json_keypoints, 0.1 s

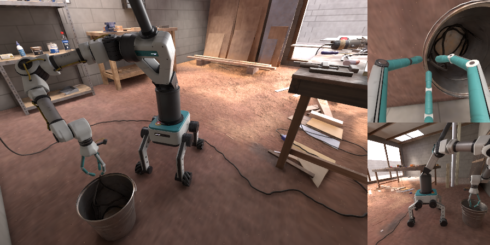R 507 -230 304, 0 0 -100, 89 45 0, 34, tips 0 -23 199, 21 12 200, -20 12 200. Base. Camera 979 438 1009, -81 -28 -52, -31 95 -3
{"arm": {"points": [507.2, -230.0, 424.3, 482.9, -242.5, 304.3, 531.3, -218.2, 304.2], "thumb": [0.0, -23.0, 199.3], "index": [20.6, 12.0, 199.7], "middle": [-20.4, 11.8, 199.7]}, "base": [0.0, 0.0, 0.000]}

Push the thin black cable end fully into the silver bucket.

{"arm": {"points": [507.7, -229.5, 416.9, 484.9, -241.2, 297.0, 530.4, -218.4, 296.9], "thumb": [0.0, -21.0, 199.3], "index": [17.6, 10.0, 199.7], "middle": [-17.4, 9.8, 199.7]}}
